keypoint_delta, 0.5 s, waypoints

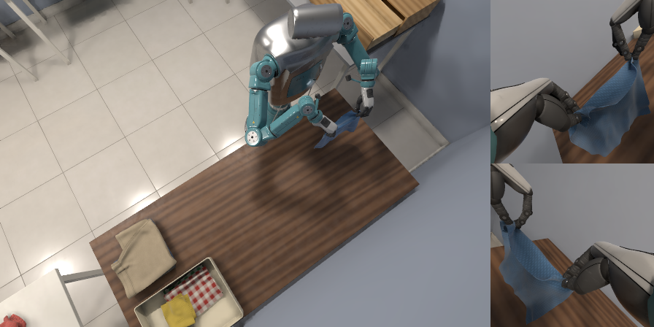R 404 1183 515, 26 96 0, 75 -21 -63, 0, tips 15 36 125, 21 48 125, 6 48 125. L 562 1190 622, -10 96 -25, -31 21 93, 0, tips 16 -39 123, 21 -54 125, 5 -53 124. Base. Camera 1487, 0 96 29, 100 0 0

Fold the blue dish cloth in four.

Rt504533484i497478488m498490494 Lt502483493i499512495m500505497 B499500500
